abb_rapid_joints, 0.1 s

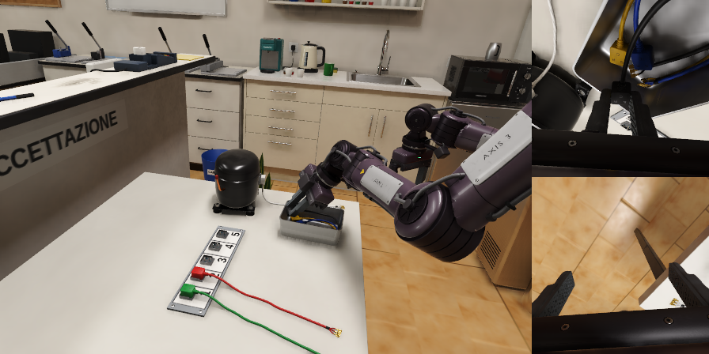R joints 18 -7 -23 81 4 -100 20, 512 -40 105, 0 0 -100, 0 100 0, 110. L joints 20 21 -34 77 17 -72 94, 606 275 66, 42 38 -82, -90 27 -34, 21. Torso joints 846. Camera -52 745 537, 78 -45 -43, -48 -88 5
T_ROB_R: MoveAbsJ [18.0,-6.9,-23.0,81.2,4.3,-100.4,19.8], vmax, fine, tool0;
T_ROB_R: g_MoveTo 110.0;
T_ROB_L: MoveAbsJ [19.9,21.1,-34.4,77.1,17.2,-71.5,93.7], vmax, fine, tool0;
T_ROB_L: g_MoveTo 21.0;
Set_torso [845.7];

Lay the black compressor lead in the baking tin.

T_ROB_R: MoveAbsJ [18.0,-7.0,-23.0,81.2,4.3,-100.3,19.7], vmax, fine, tool0;
T_ROB_L: MoveAbsJ [19.9,19.3,-35.2,74.1,20.0,-70.6,95.9], vmax, fine, tool0;
T_ROB_L: g_MoveTo 0.0;
